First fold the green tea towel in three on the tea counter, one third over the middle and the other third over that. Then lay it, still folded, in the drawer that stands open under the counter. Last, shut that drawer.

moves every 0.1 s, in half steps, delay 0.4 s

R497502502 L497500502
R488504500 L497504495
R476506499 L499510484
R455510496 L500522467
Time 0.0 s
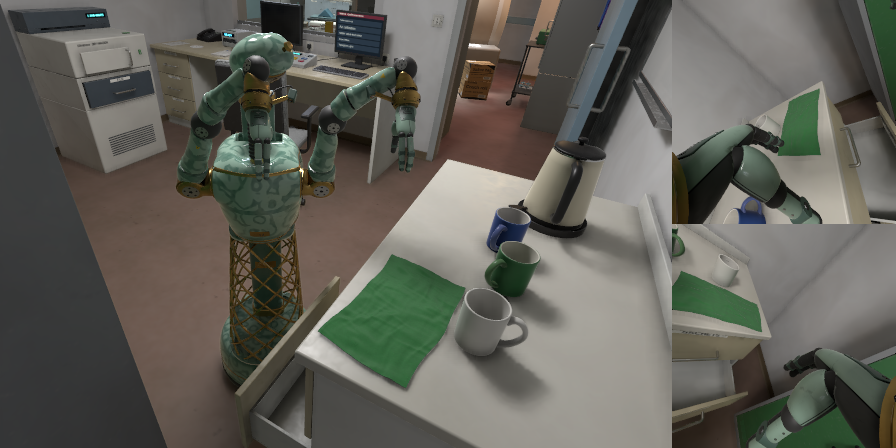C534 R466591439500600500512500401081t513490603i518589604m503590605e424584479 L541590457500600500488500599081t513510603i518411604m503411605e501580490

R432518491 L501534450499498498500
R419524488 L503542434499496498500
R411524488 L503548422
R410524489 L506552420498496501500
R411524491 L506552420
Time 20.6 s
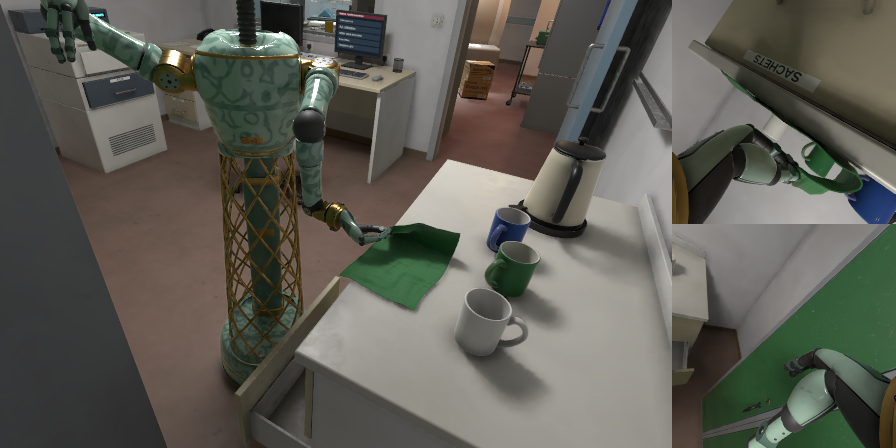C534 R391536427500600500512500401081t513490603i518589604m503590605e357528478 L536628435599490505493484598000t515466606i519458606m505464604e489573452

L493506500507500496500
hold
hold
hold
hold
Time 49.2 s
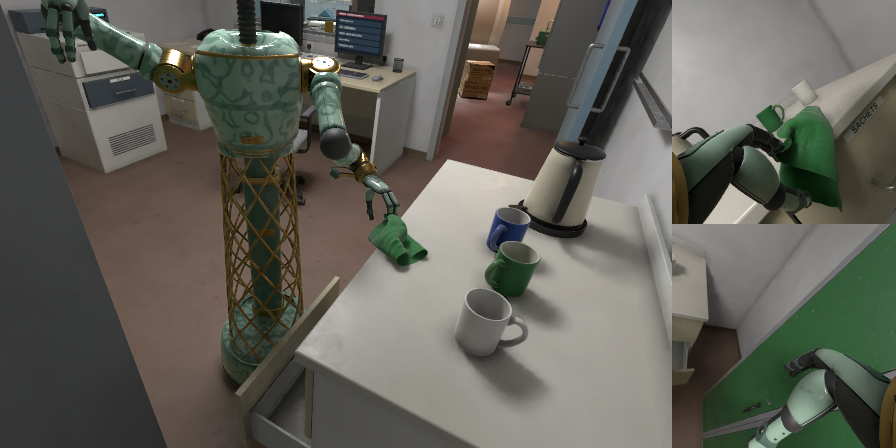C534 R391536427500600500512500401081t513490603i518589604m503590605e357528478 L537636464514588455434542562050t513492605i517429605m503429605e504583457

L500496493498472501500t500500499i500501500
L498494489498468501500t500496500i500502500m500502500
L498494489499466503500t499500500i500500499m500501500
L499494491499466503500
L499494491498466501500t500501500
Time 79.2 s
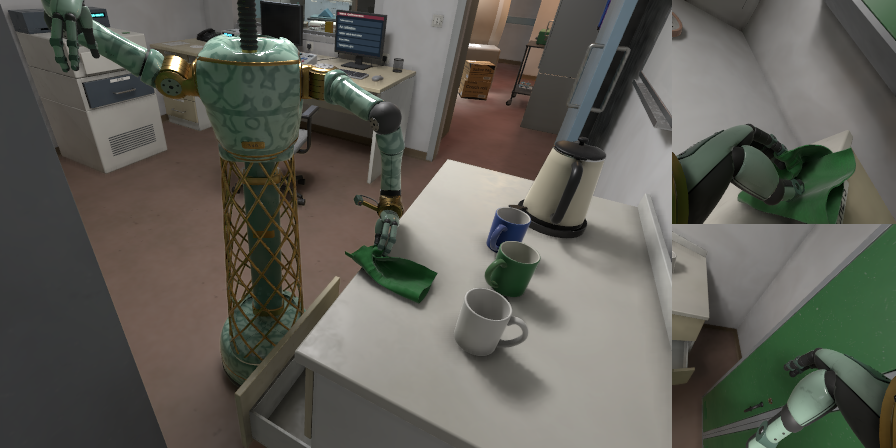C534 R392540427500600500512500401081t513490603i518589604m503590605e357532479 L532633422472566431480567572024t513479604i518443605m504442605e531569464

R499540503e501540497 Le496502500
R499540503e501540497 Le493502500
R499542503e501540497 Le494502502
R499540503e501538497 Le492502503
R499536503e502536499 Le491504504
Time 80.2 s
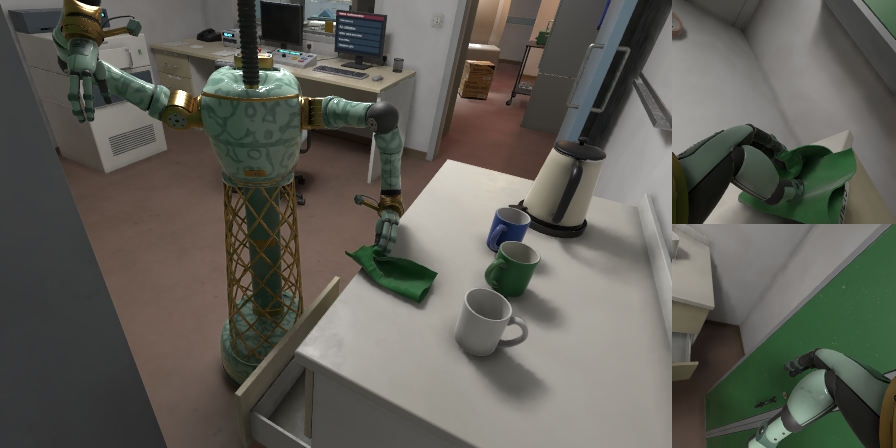C534 R392562427500600500512500401081t513490603i518589604m503590605e357555478 L532632422472566431480566572024t513479604i518443605m504442605e529569465

R499510503e502510499 Le498504501
hold
hold
hold
hold
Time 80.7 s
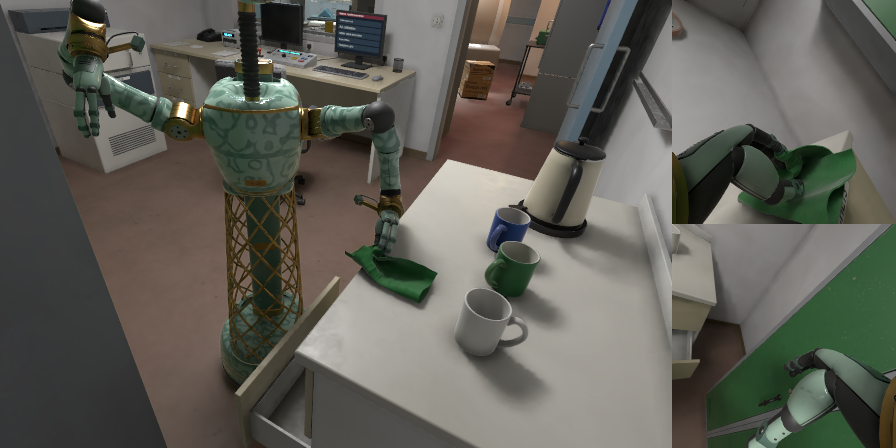C534 R392568427500600500512500401081t513490603i518589604m503590605e357560478 L532632422472566431480567572024t513479604i518443605m504442605e528570466

R500502500
R505508492497498502500
R515516479494494506500
R527528464491488513500
R539540454488480515500
R551554446485472517500e512510464
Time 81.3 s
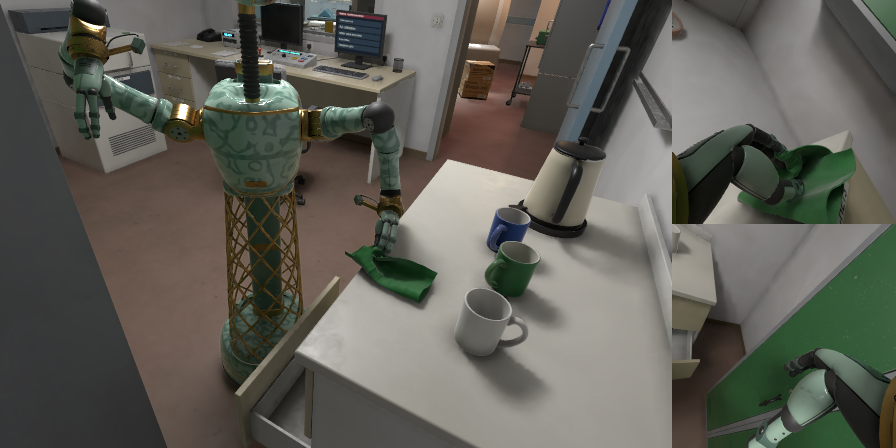C534 R392568427500600500512500401081t513490603i518589604m503590605e357560478 L532633422471566431480567572024t513479604i518443605m504442605e528570466

R565568446482464521500e516516454
R578576448481460519500e520518449
R583572444480466513500e528518444
R589566443480472506500e540522436
R601566450479472501500e547532432
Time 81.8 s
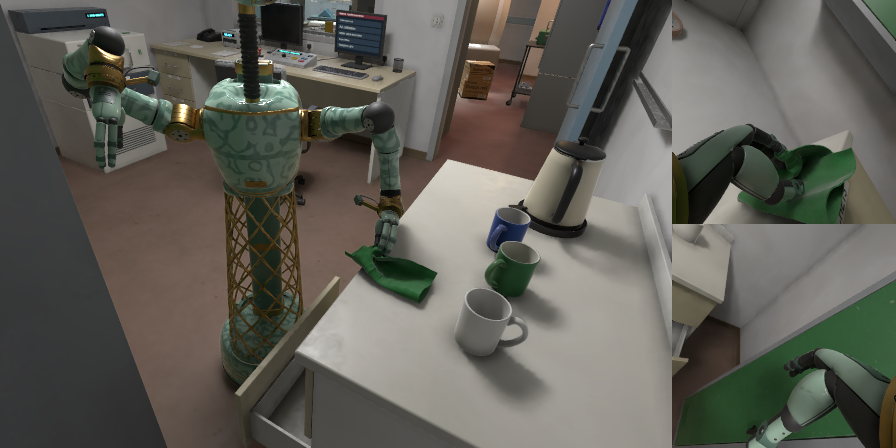C534 R402579414487598488531493405081t513490603i518589604m503590605e359561473 L532633422472566431480567572024t513479604i518443605m504442605e528570466

R613574461481468496500e552542433
R625578477484464489500e556554436
R634580497488462484500e559566441
R635578518492462477500e560576450
R634572538496462472500e558582461
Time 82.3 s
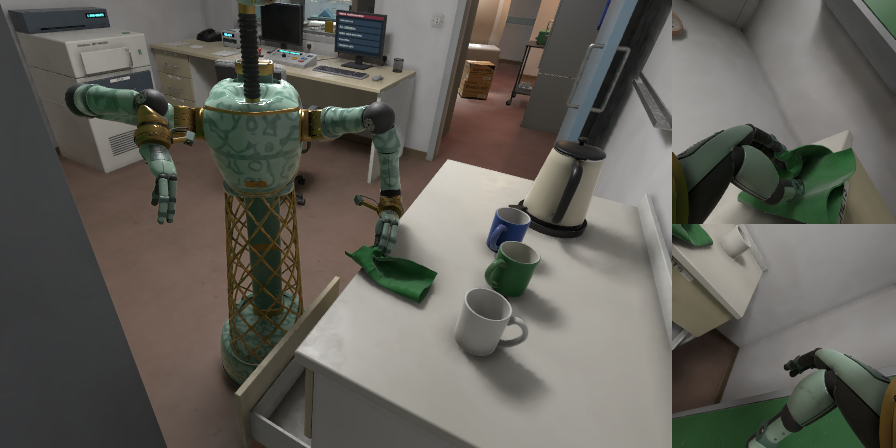C534 R431601397486592464561480423081t513490603i518589604m503590605e372569453 L532633422472566431480567572024t513479604i518443605m504442605e528570466

R625564555499462469500e555584472
R614554567501464468500e550586485
R600542571504468469500e548578493
R585532566505476471500e545568500
R568522554507484474500e541560505
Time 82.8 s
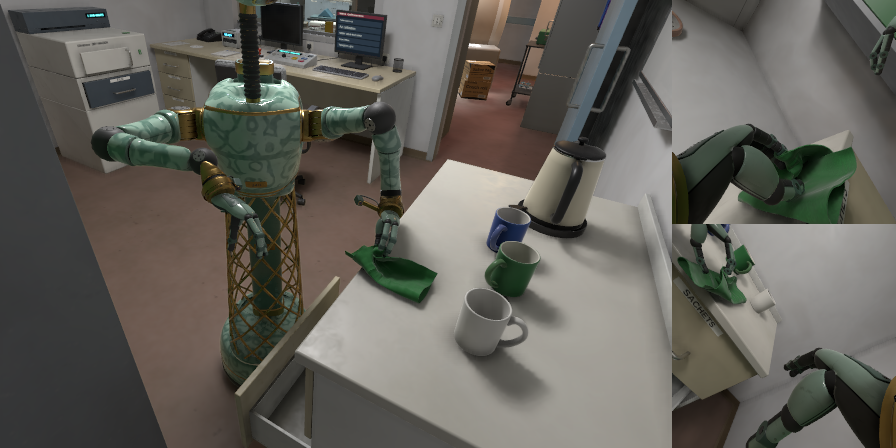C534 R465620401515590459577463447081t513490603i518589604m503590605e384584442 L532633422471566431480567572024t513479604i518443605m504442605e528569466

R550512534508492479500
R535506521506498484500
R519504511504500488500
R506502506
R499500503
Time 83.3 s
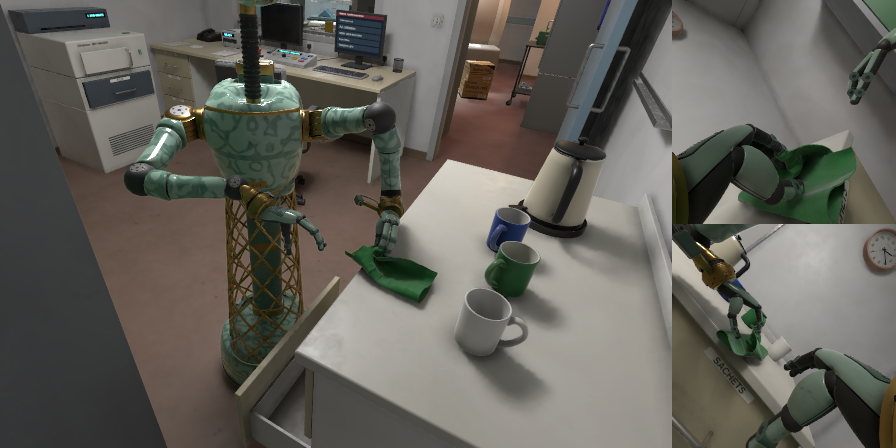C534 R491629417546584469575445463081t513490603i518589604m503590605e397604441 L532633422471566431480567572024t513479604i518443605m504442605e528569466

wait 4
R495500503
hold
hold
hold
R511500498501500502500
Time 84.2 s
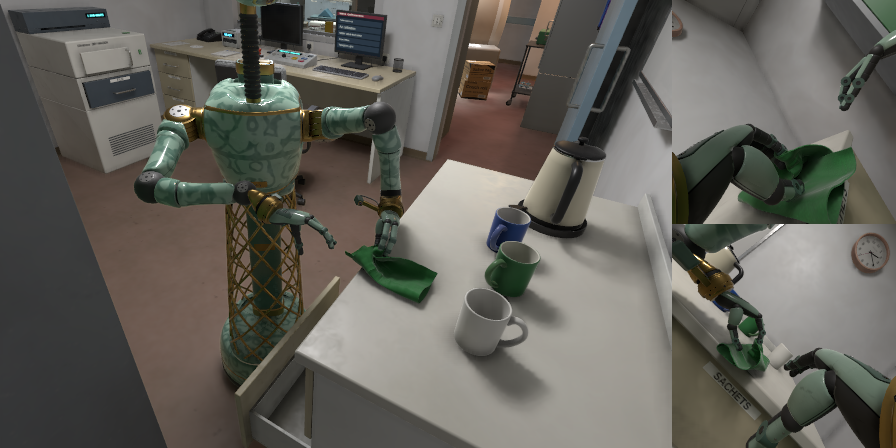C534 R495630419551581472571441461081t513490603i518589604m503590605e400609442 L532633422471566431480567572024t513479604i518443605m504442605e528569466

R526502493
R538502490502500503500
R549504488503500505500
R552504485503500505500
R552504485502502503500
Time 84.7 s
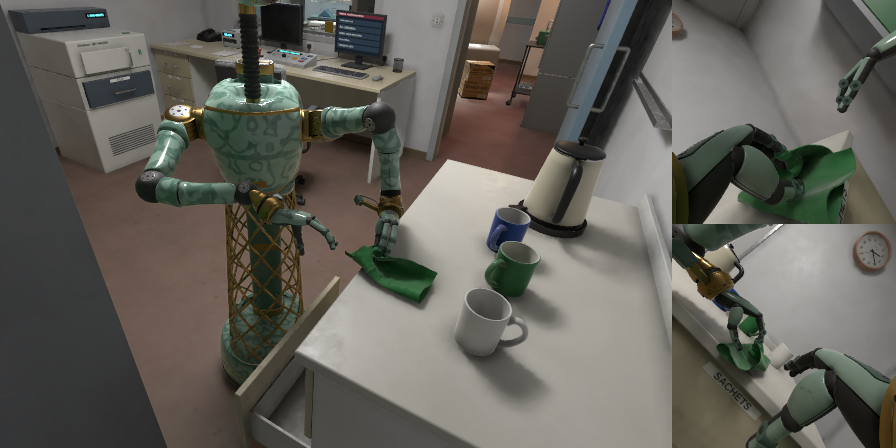C534 R498630418551581472572442461081t513490603i518589604m503590605e403608442 L532633422471566431480567572024t513479604i518443605m504442605e528569466

R552504485502502503500e570486517
R549506488502500503500
R538510492502500503500
R524516497
R509522504
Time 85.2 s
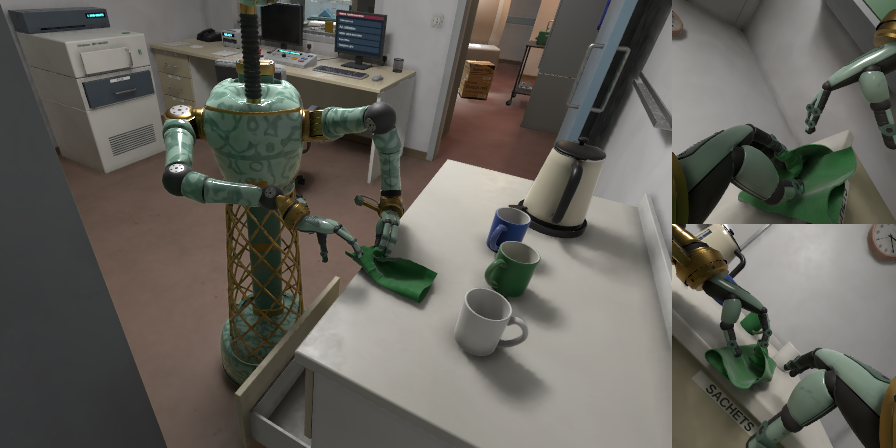C534 R512632414547584474574446459081t513490603i518589604m503590605e417604442 L532633422471566431480567572024t513479604i518443605m504442605e528569466

R500524507
R497524507
R496524509
R496524509
R496524509
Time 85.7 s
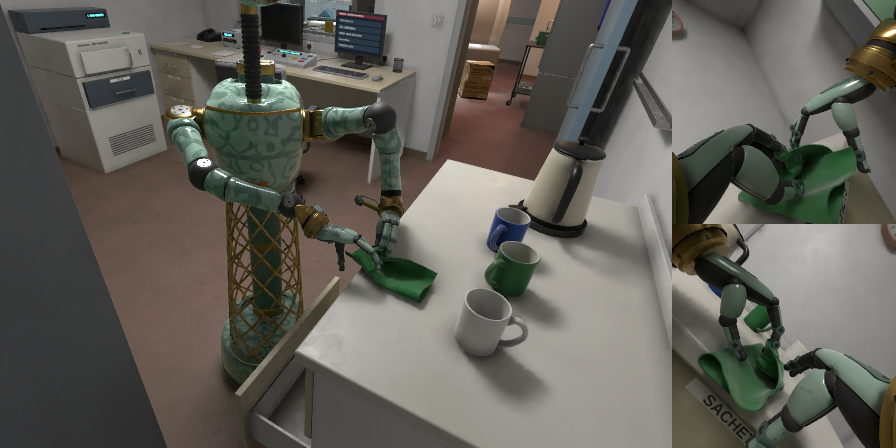C534 R520637412545586475575449458081t513490603i518589604m503590605e430603447 L532633422471566431480567572024t513479604i518443605m504442605e527569466

R497522509
R495520508
R497512507
hold
hold
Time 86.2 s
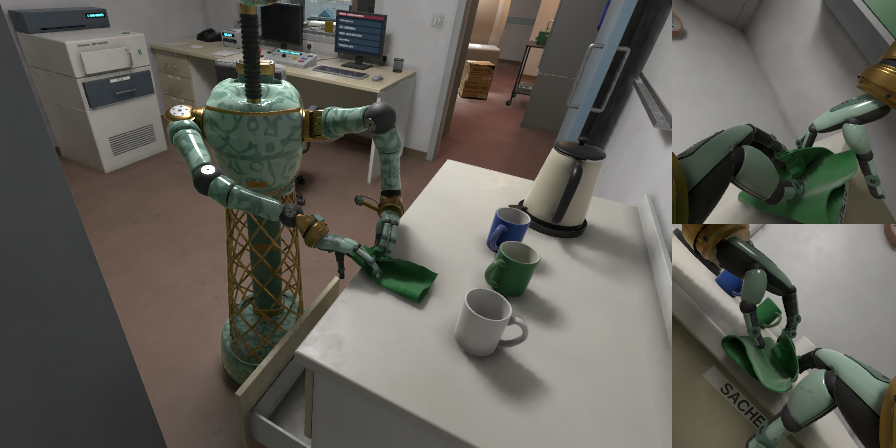C534 R521643413545586475575448458081t513490603i518589604m503590605e431607449 L532633422471566431480567572024t513479604i518443605m504442605e527569466

R496502505m500498501
Rm500497501
Ri500498501
hold
Rm501496501
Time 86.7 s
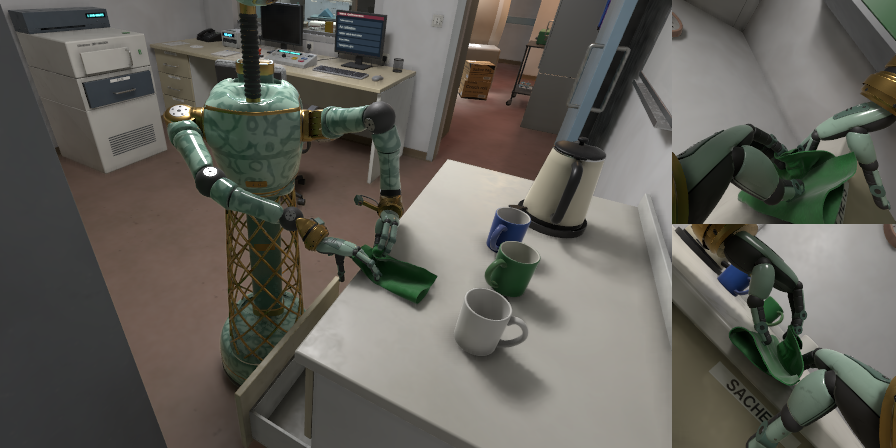C534 R521645413546585475575448459081t513490603i518590604m503592605e432608450 L532633422471566431480567572024t513479604i518443605m504442605e528570466

R496504505 L498498501t500501500i500498500m500499500
R496506505 L499492503
R496510505 L500484504t500503500i500497501m500497500
Rm500495501 L500480504t500502500i500497501
Ri500497501 L500480504t500503500i500496501m500496500
L500480504i500497500
L500482504500502500500t500503500i500496500
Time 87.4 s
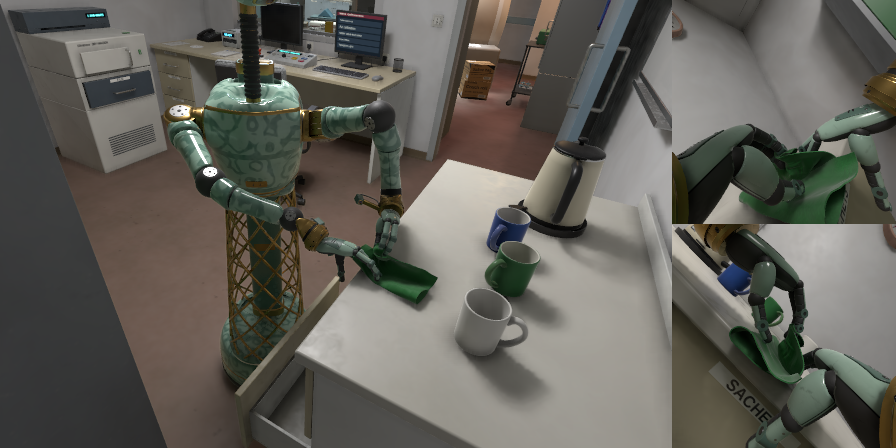C534 R521645413546585475574448459081t513490603i518590604m503591605e432609450 L532632423471566431480567572026t513480604i518441605m504441605e527569466

Rm501494502 L500480504t500502500m500499500
Ri501496502 L500480507t500502500i500496500m500498500
Rm501493502 L498478508
Ri500495502m500493502 L498478508t500502500i500495500m500497500
Ri500495502 L498480508499500498500m500499500
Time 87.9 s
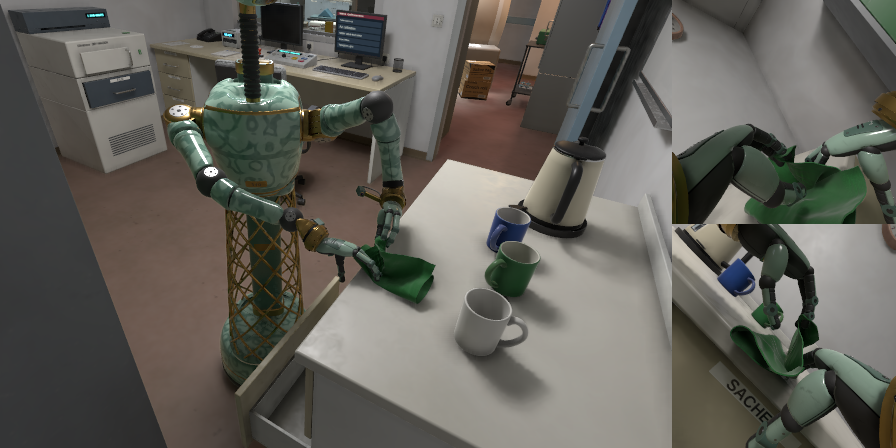C534 R521645413546585475574447459081t513490603i518591604m503591605e432609451 L532626424471566431481566572034t512484604i518438606m503437605e526563468

Ri500494502 L499478510t500502500i500493500m500498500
Rm499494501 L498476511
Ri500494502m498494501 L498476511t500502500i500493499m500497500
Ri500493502 L498478508i501493500
Rm497495501 L498480508i501492500
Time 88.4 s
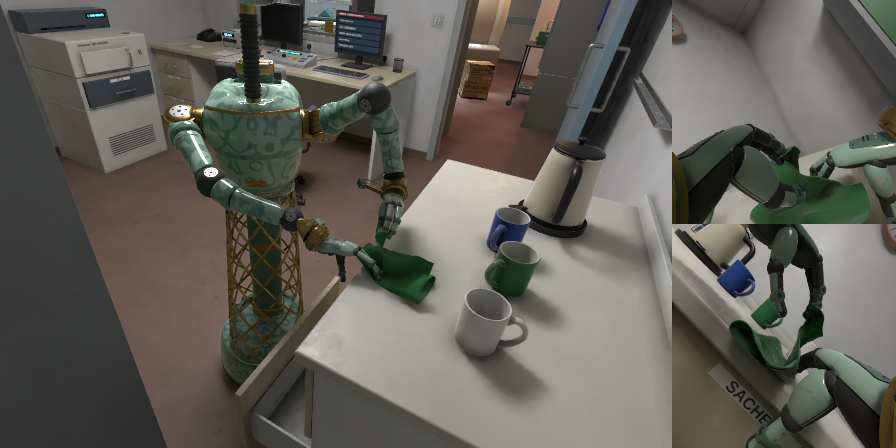C534 R521645413547585475574447459081t513490603i518592603m505590605e432609451 L532622425471567432481566573037t512486604i517437605m503435605e524560470

Ri500498501m498496501 L499490506i501498500
Li500503500m500501500
hold
Li500503500
Ri501498501
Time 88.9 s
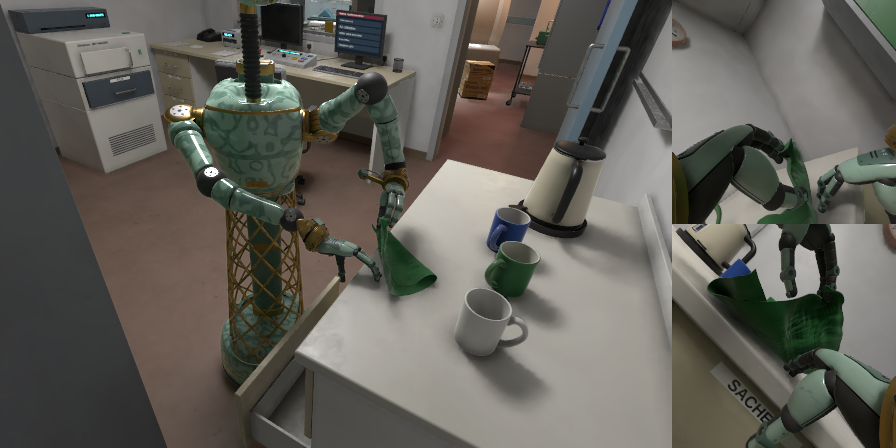C534 R521645414546585475575447459081t513490603i518588604m504589605e432609451 L533616427471566431481567572045t512488604i518429605m503432605e522555472

hold
L496500500
hold
hold
Rm499495500
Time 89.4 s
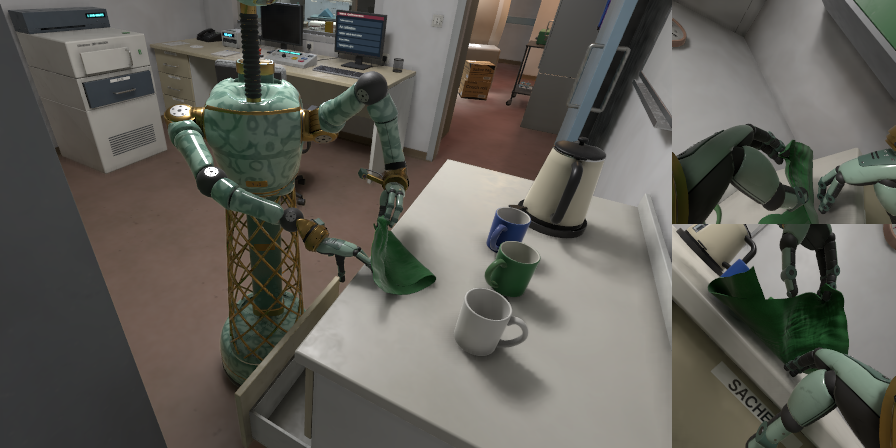C534 R521645414546585475575447459081t513489603i518589604m504590605e432609451 L533616427471566431481567572043t512488604i518432605m503433605e522555472

hold
Ri500499500
hold
hold
hold
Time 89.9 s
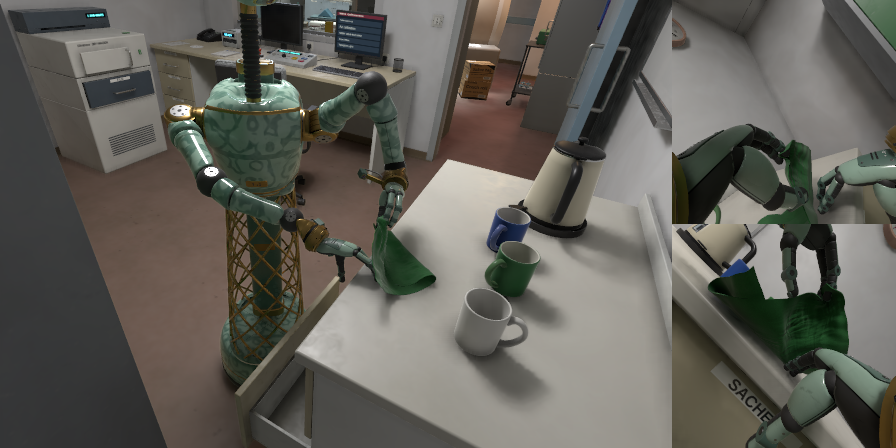C534 R521645413546585475575448459081t513489603i518589604m504590605e432609451 L532616427471566431481567572042t512488604i518432605m503433605e521555472

hold
Rm498496501
hold
R487498506m499496502 L497500502
R477488512
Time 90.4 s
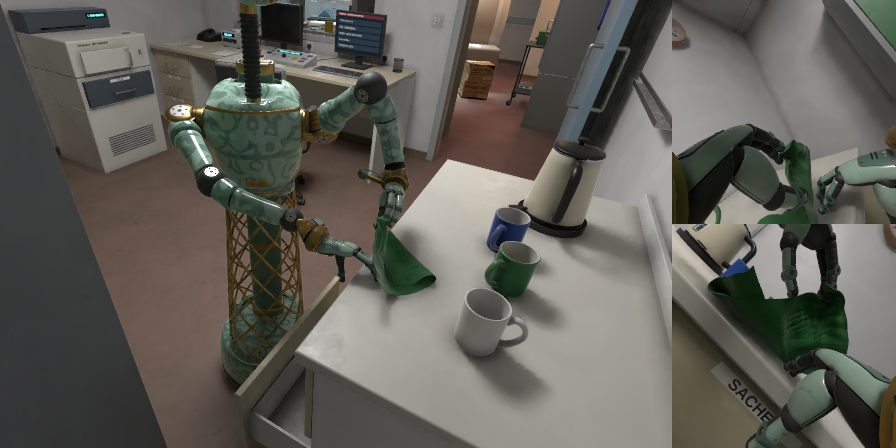C534 R521645413546585475575448459081t513489603i518588604m503589605e432609451 L532616427471566431481567572042t512488604i518432605m503433605e521555472

R464482521499500498500i500501500e454514480
R450478530497500495500i500503499m500499500e439528482 L495498503i500502500m500501500
R442478535495500489500m501503499 L487498499505502497500t501496500i500503500
R437482538494500487500 L481500489511502495500t501499500i500501500m500502500
R437486538491500487500m501503499 L474500478516502495500t501496500i500502500
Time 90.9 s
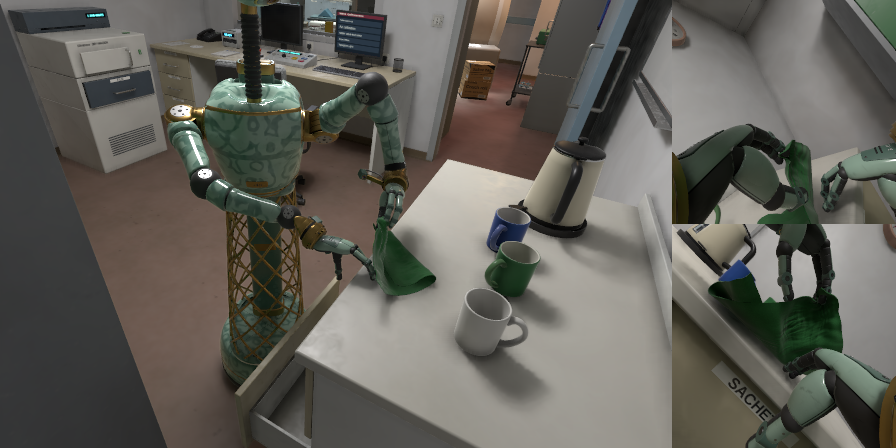C534 R517643415546585475574447459081t513489603i518585606m502586607e425611447 L533616426471567431481566572042t512488604i518432605m503433605e521555472

R438488537491500487500 L468502473521504492500t500499500
R448490531495500489500 L467502471522506490500t500496500i500503500m500501500
R462492522497498492500e464522514 L466502469522504490500t500499500i500501500m500502500
R480496513497498495500e480514510 L466502469522504490500t500496500i500502500
R493498507 L469502470522504490500t499500500i500501500
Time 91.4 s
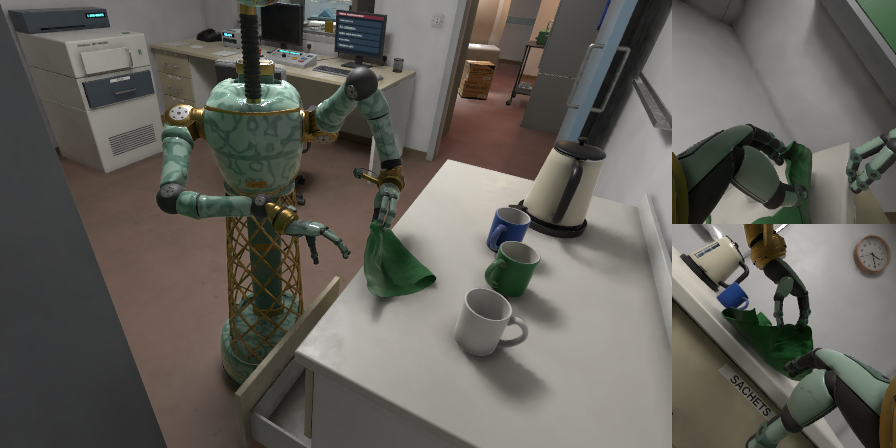C534 R501638424556577469567436462081t513489603i518587605m503589605e405621447 L527617422473576441486558580037t513485604i518435605m503435605e512552470

L470504467521504491500t500497500i500502500m500501500
L471504466522504493500t500501500m500501500
L471504466522504493500t500497500
L470506464519502493500t500501500i500502500m500501500
L473506465519502493500e487508491
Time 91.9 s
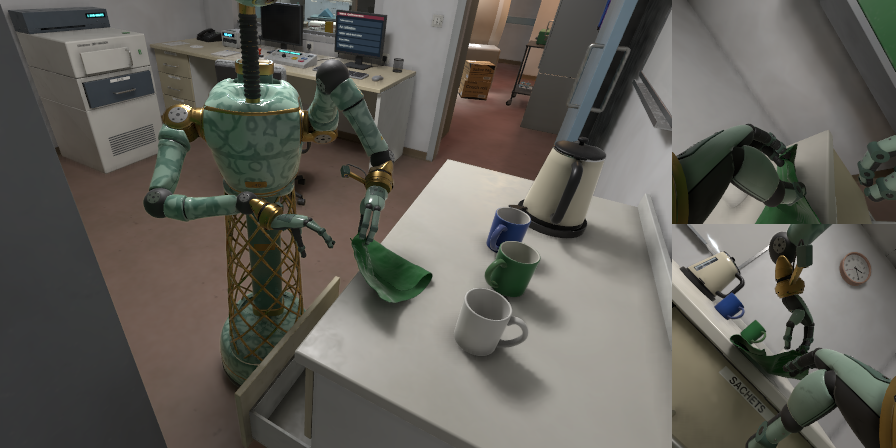C534 R496637427559574468565433464081t513489603i518587605m503590605e399624450 L520618414478588458493542591033t513482604i518436605m503437605e500549469

L473504465519502493500t500501500m500501500e501504494
L478502469516502492500e499510491
L481504474515502493500i500501500e497514488
L486502485509500496500e501510490
L493500497
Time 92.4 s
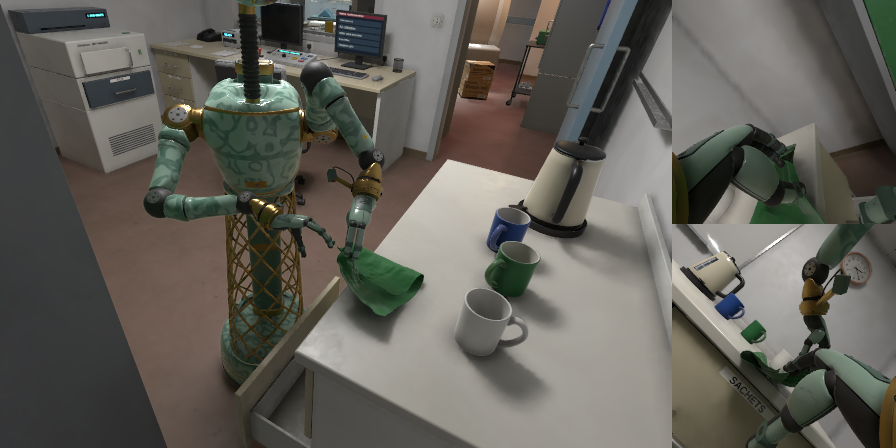C534 R496637427559574468565433464081t513489603i518587605m503590605e399624449 L512620405483596477498523597031t513482605i518438605m503439605e491551467

hold
hold
hold
hold
L498500504
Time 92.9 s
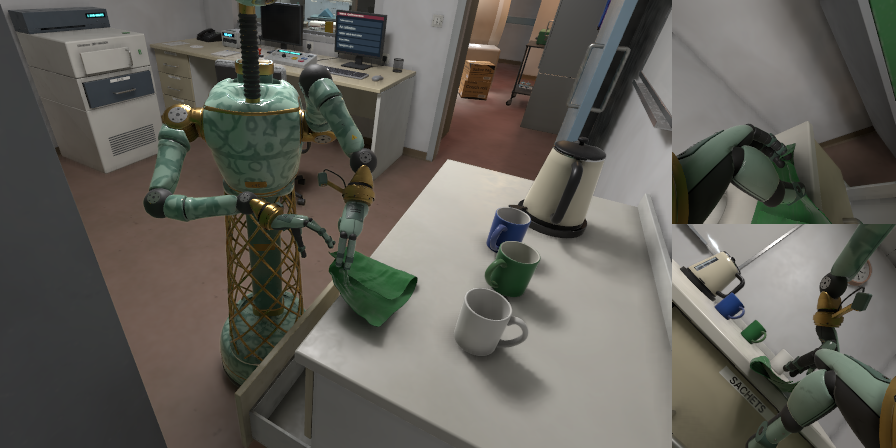C534 R496637427559574468565433464081t513489603i518587605m503590605e400624450 L509621400487598487499514599031t513482605i518439605m503439605e491552466

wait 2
L498500504
R498500501
R507502496
R519504488
R533506477
R544506469
R549506466
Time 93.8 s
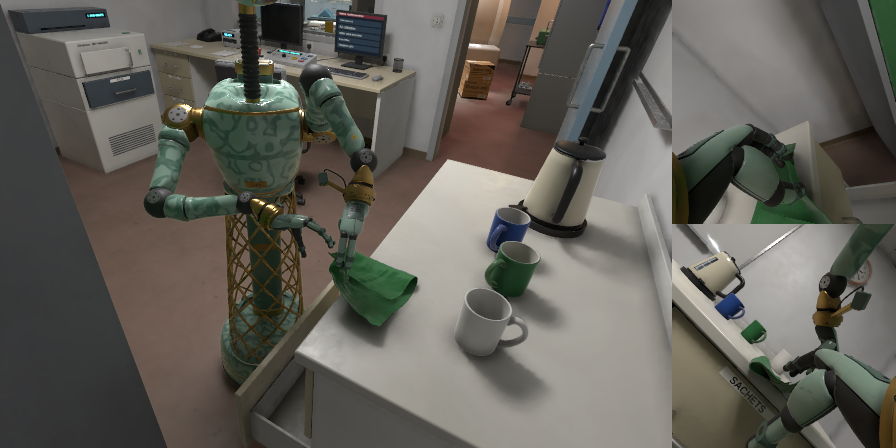C534 R496637427559574468565433464081t513489603i518587605m503590605e400624449 L509621400486598486499514599031t513482605i518439605m503439605e491552466

R548508464
R538514471
R526520481
R512522490
R505524497
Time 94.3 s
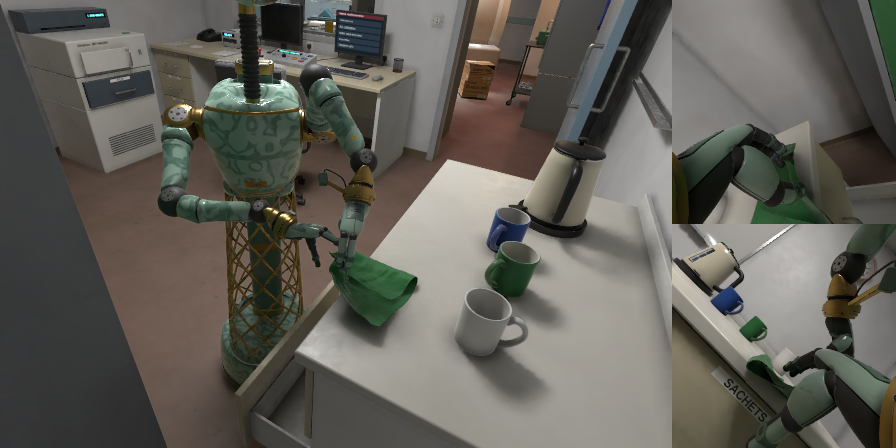C534 R506639420559574468565433464081t513489603i518587605m503590605e410622448 L509621400486598486499514599031t513482605i518439605m503439605e491552466

R502522499
R502520499
R500514500
Ri500501500
hold
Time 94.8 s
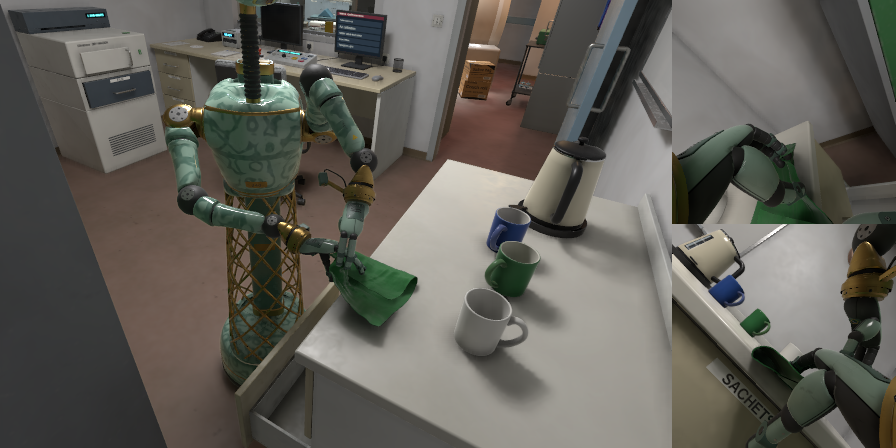C534 R514645414559574468565433464081t513489603i518587605m503590605e420623452 L509621400486598486499514599031t513482605i518439605m503439605e491552466

hold
Ri500497501m500497501
Rm500496501
hold
Ri500496501m500495501
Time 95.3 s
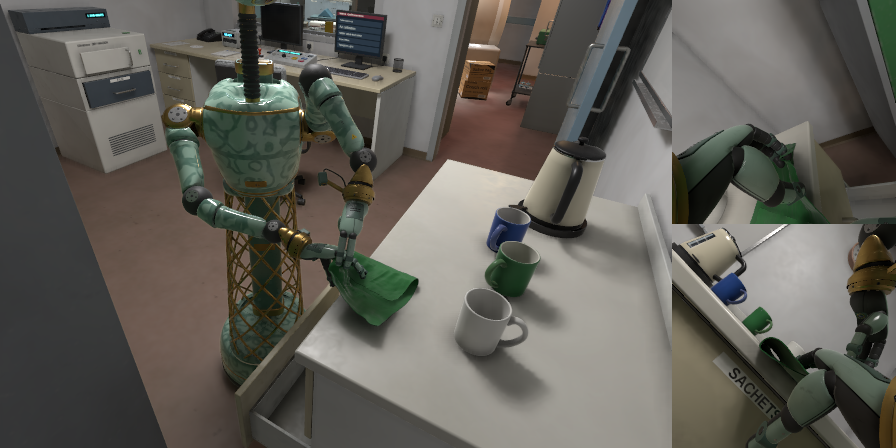C534 R514647414559574468565432464081t513489603i518591603m503592605e421624453 L509621400486598486499514599031t513482605i518439605m503439605e491552466

hold
Ri501496502m500495502
Rm501494502
Ri501495502 L499498503
R498506501 L509496499500504496500
R498508501m500494501 L521492496500508493500
Ri500495502m500493501 L529490493499510491500
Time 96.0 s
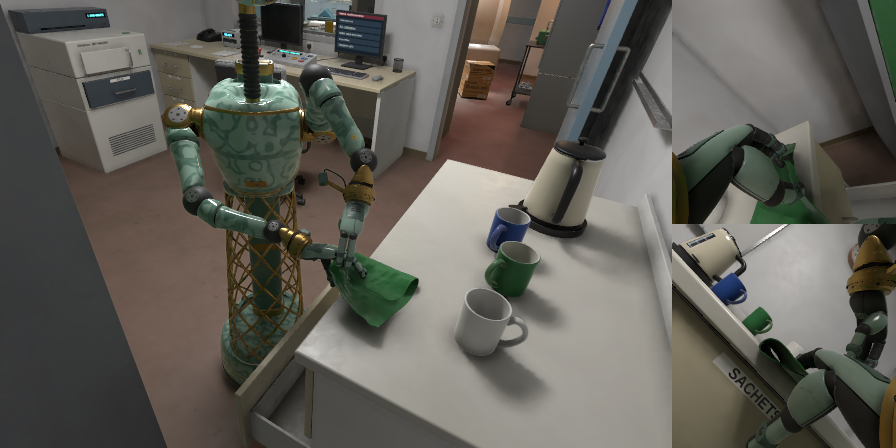C534 R514647414560574468565432465081t513489603i518591603m503592605e421624453 L509621400486598486499514599031t513482605i518439605m503439605e491552466

L532490491498512489500
L531488489498512489500
Ri500494502m500492501 L530486491498510489500
L521484489499508491500
R497508502 L514484489500504493500
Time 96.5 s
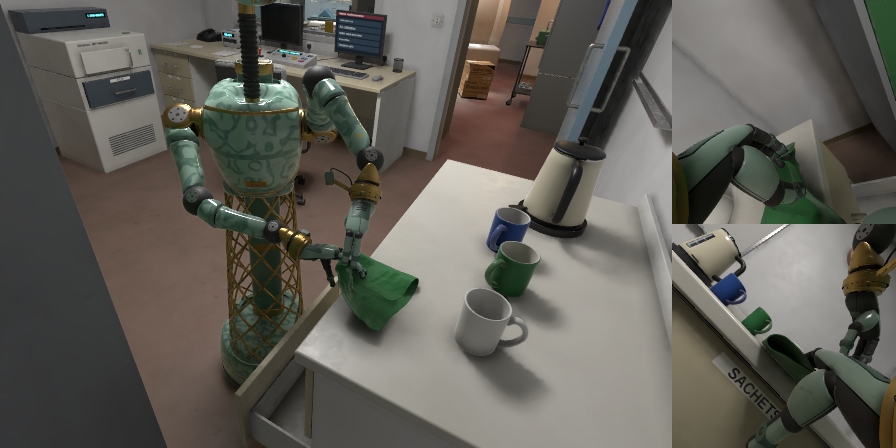C534 R514647414560573468564432465081t513489603i518590604m504591605e421624453 L514619399490599487505514599031t513482605i518439605m503439605e493553465

Ri500494502m500492501 L505482490
L499482491
L496484490
Rm500491502 L495482489
Rm500490502 L495482489
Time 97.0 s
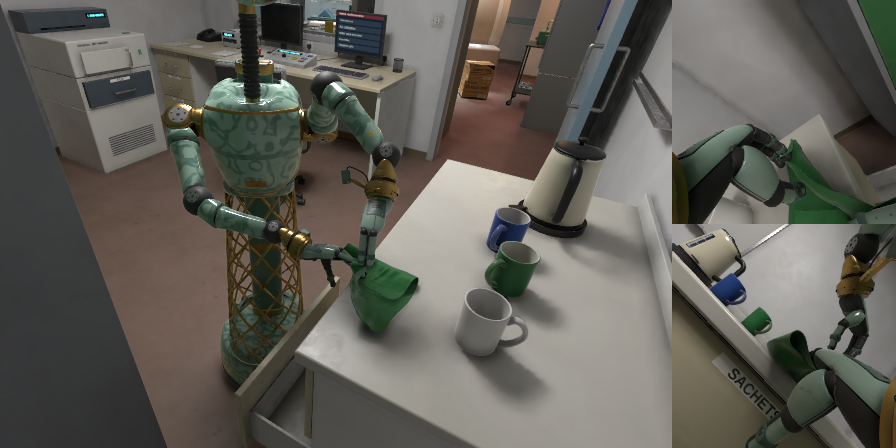C534 R514647414560573468564432465081t513489603i518590604m503591605e421624453 L521615395498599487515514598030t513482605i518439605m503439605e497555463

L495482492i500495501
Ri501493502m500489502 L495480492
L495482492i500493501
Rm500488502 L497486495i500492501
Rm500488502 L496492498497502499500i500491501
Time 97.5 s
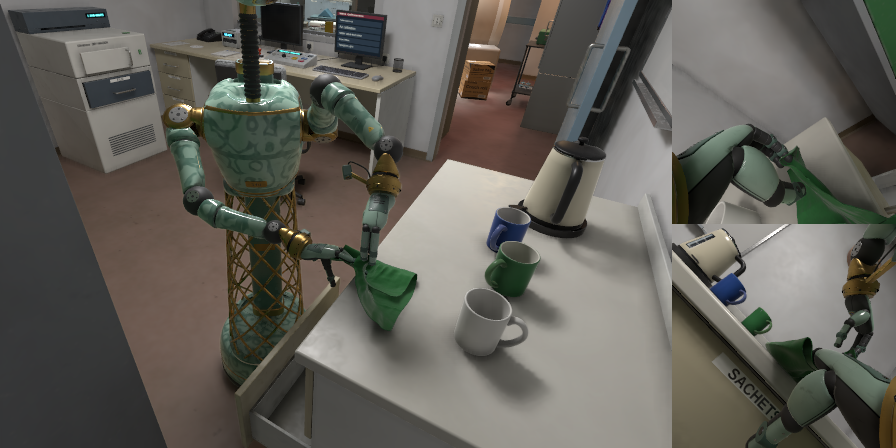C534 R514647414560573468564432465081t513489603i517590604m504592605e421624453 L521611392498599487515513598028t513482605i518443605m503439605e497556462

Ri502494502m500487502 Li500490501
Ri502494502 Li500490501
hold
Rm500487501 Li500491501
L497496502i500490501
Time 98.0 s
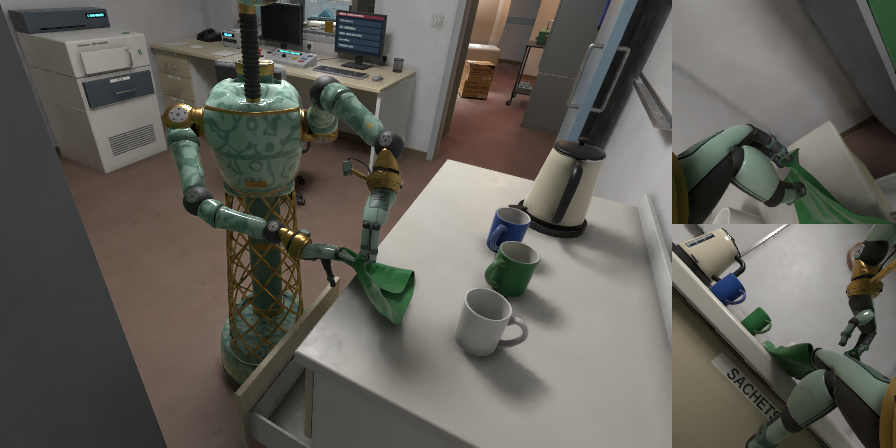C534 R514647414560573467564432465081t513489603i517589604m503592605e421624453 L521609391498599487515513598028t513482605i518443605m503439605e497556462

Rm501486501 L495502503
R497508502 L491510504500498500500
Ri501493501 L484518505
R497506502 L482524509
Ri501493502m500488502 L480526510500498500500i501494500
R498506504i501492502 L481524512i501496500
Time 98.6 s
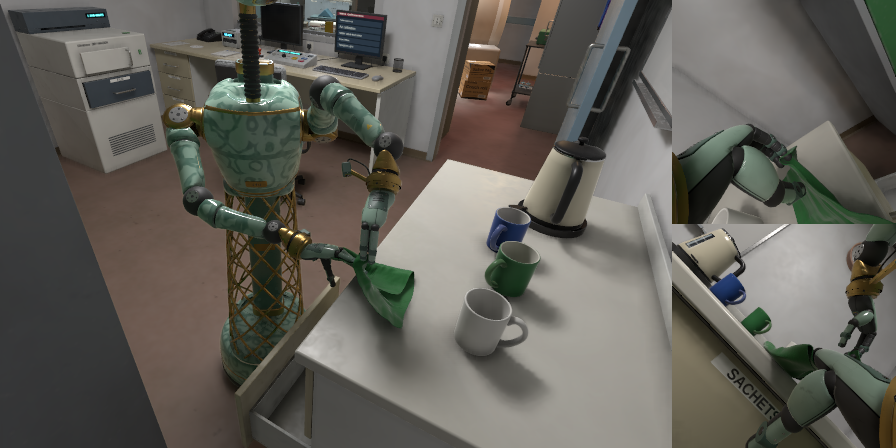C534 R514647414560573467564432465081t513489603i518589604m503590605e421624453 L521610391498599487515513598030t513482605i517439606m503439605e497556462

R500506507i501491502 L484518515502498499500i501499500
R503506512502498503500i501490502 L489514519503498501500i500502500
R509506521502496503500i501490502m500491501 L493512526503498501500i500506500
R516508525502494506500i500489502m500492501 L496512534
R522508531502492506500i500489502m500494501 L498512542500496500500i500504499
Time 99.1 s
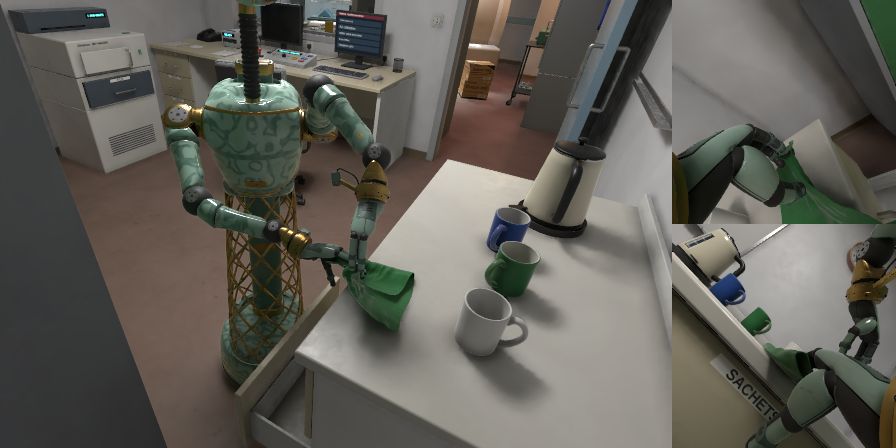C534 R514646414560573468564432465081t513489603i518586605m504587605e421624453 L516616393499599488513512598034t513482604i518433606m503439605e493556462

R524508534503490505500m500495501 L502512544502496499500
R525510536503490505500m500496501 L502510544503496501500
R527510538502490506500i501490502m500497501 L505510544503496501500
R527510538502490506500m501498501 L506510543
R528510537502490506500m501498501 L505508542503498501500e507486515
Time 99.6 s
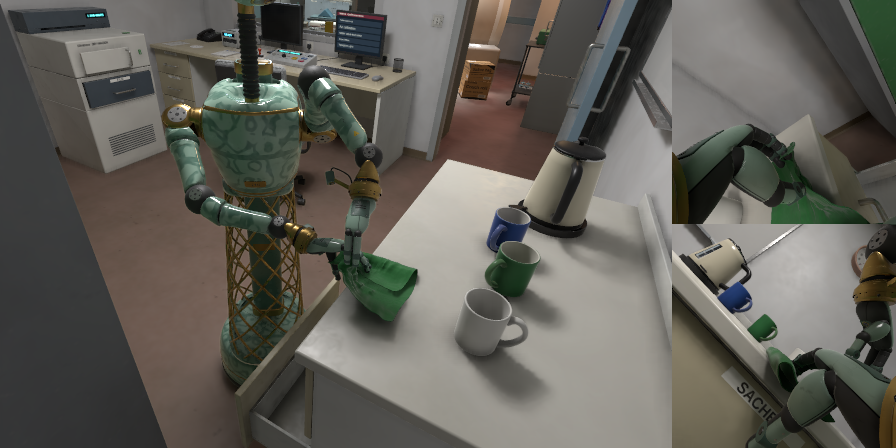C534 R518646420561574471566433467081t513489603i517584605m503585606e423623453 L514619401499599489511511599031t513482604i518438605m503439605e491552465

R523510533502492506500m501499500 L505506537
R518510529502492503500 L506506532502498499500
R514510522502494503500m500499500 L503504524500498500500
R510508515500496504500i502489502 L501502516
Rm500500501
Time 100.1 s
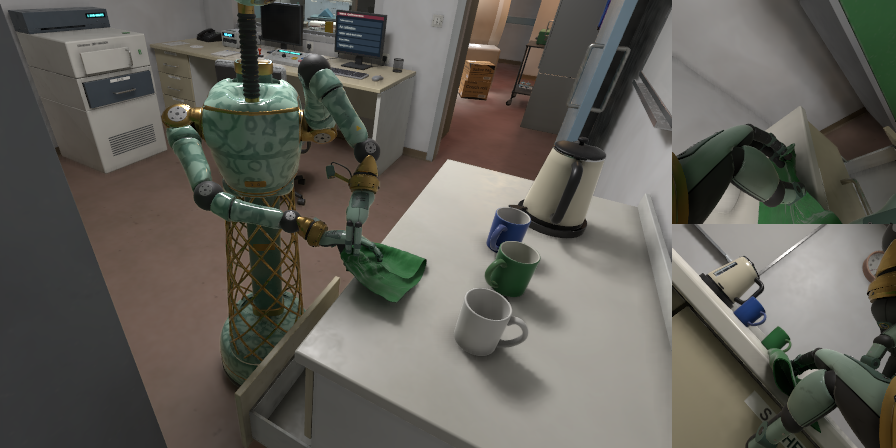C534 R525646429562575476570434473081t513489603i517585605m504587606e428621455 L515621413500600491508509599031t513482604i518438605m503439605e490548470

Rm500501500
R500510504m500501500 L501502502
Rm500501499 Li499501500
Rm500501500
Rm500501500
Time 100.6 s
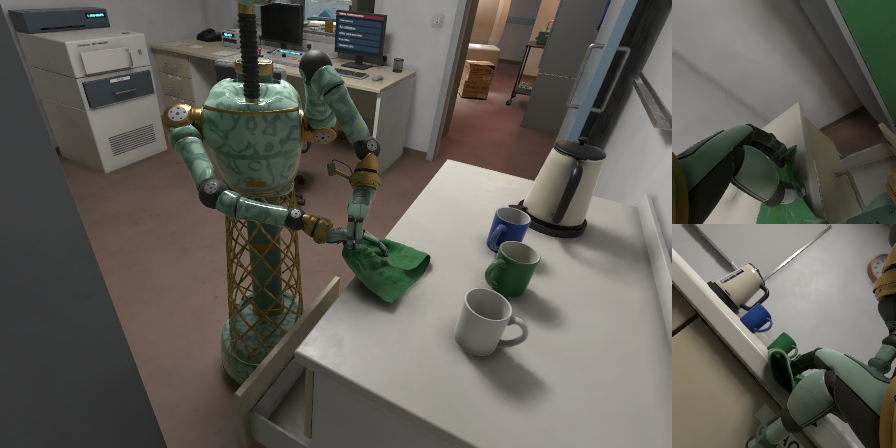C534 R528646432562575479571434475081t513489603i518585605m504587606e431620456 L516622417500600491507509599031t513482604i518439605m503439605e491546472

R499508503m500501500 Li500501500
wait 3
R496498505e497496495
R491488508e490492488 Lm501500500
R485480510i500490502e483488480
R476478511e477488479
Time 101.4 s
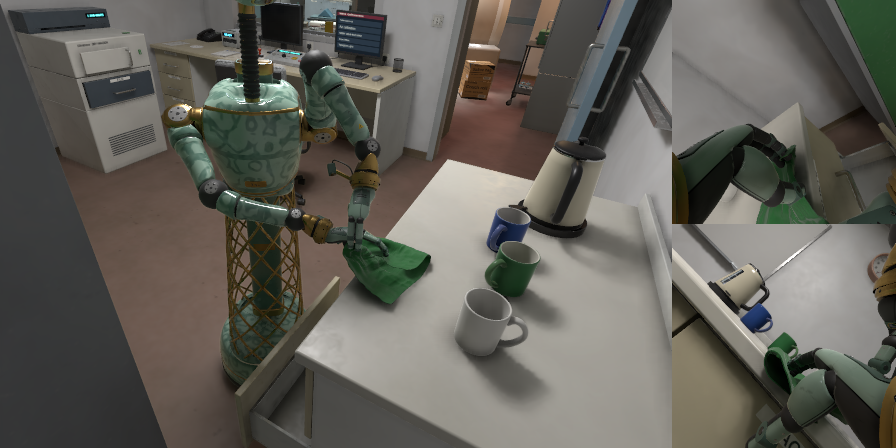C534 R528646433562575479571434475081t513489603i518586605m504589606e431620456 L516622417500600491507509599030t513482605i518439605m503439605e491546472

R465482515i499503500e468498483
R456490521i499512498e460508485
R445496526501502502500i499513498e452514488 Lm499500500
R439498527i500509498e444516491
R436498527500502500500
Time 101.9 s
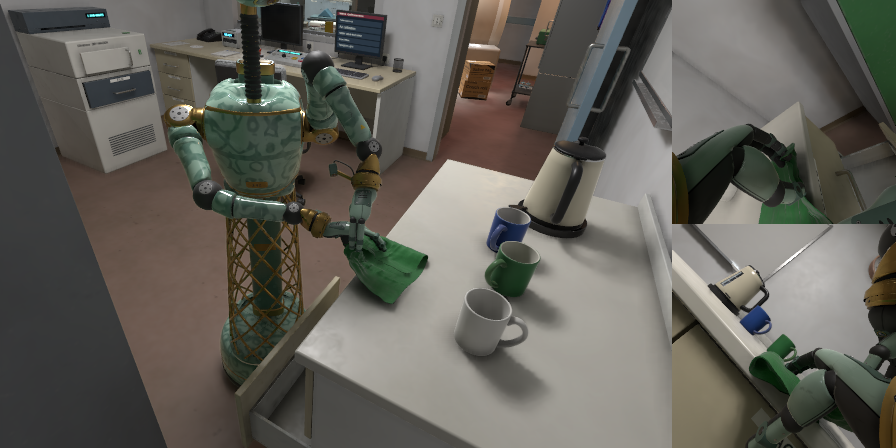C534 R526642434561576479572435475080t513489603i519575607m504589606e427619452 L517623417499600491507509599030t513482605i518439605m504439605e491546472

R438498525
R449498516500502500500
R461498506500504500500
R469498492
R472496475501502502500
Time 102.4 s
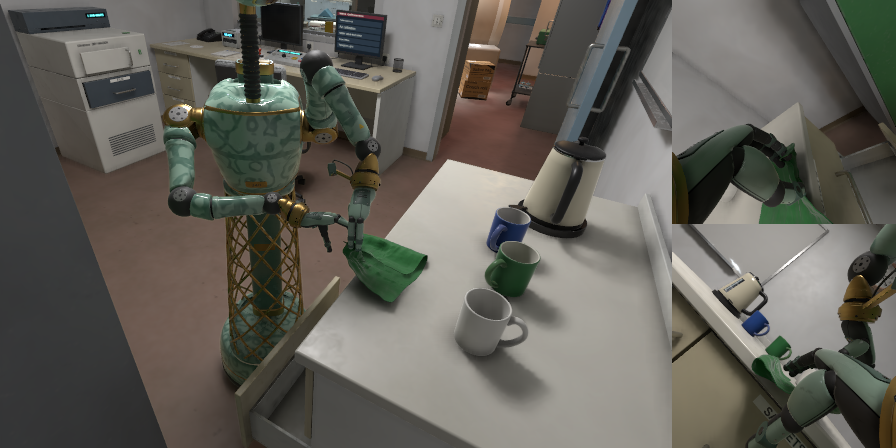C534 R511641440561577478572436474081t513489603i518588605m504589606e412623450 L516622417499600491507509599030t513482605i518439605m503439605e491546473

R468494457502502503500
R462494444500502504500e466470484
R459494436500502504500
R458494434502502503500
R460494438502504503500
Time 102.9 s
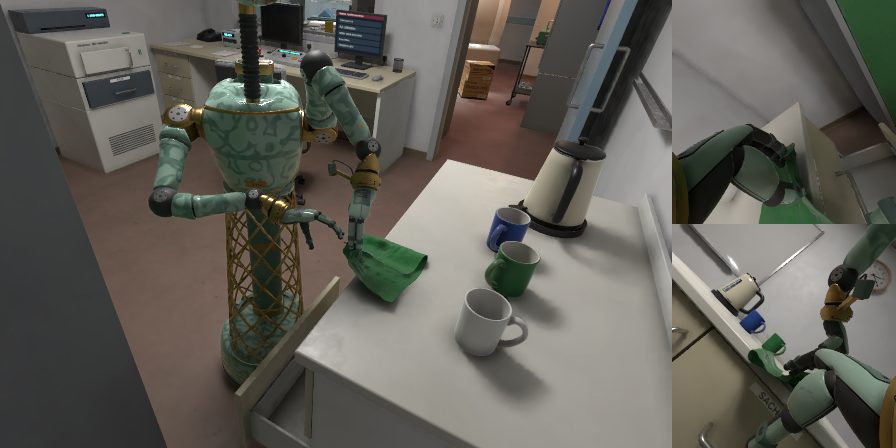C534 R500640439560577477572436472081t513489603i518589604m504589606e402622448 L516622417499600491507509599030t513482605i518439605m503439605e491546472

R464494444500504504500
R474496460500502504500
R482496476
R491498489
hold
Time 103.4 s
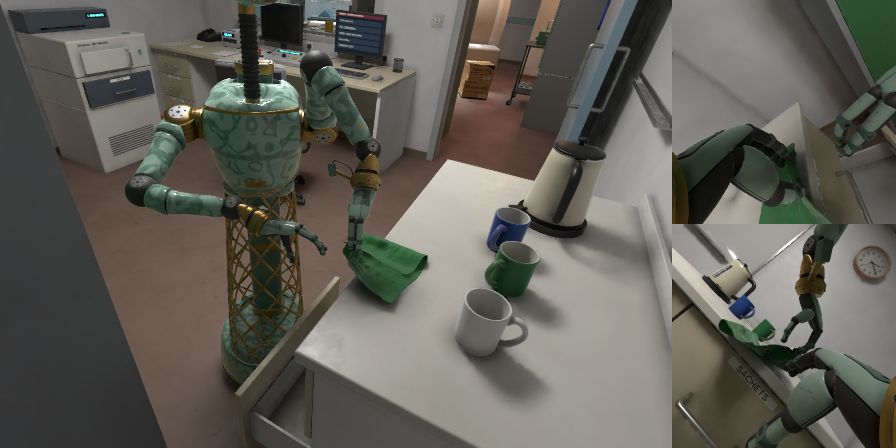C534 R489638421556580477573439469081t513489603i518589604m504589606e393612444 L516622417500600491507509599030t513482605i518439605m503439605e491546472

hold
hold
hold
L493512504496496500500
L489524505490494499500
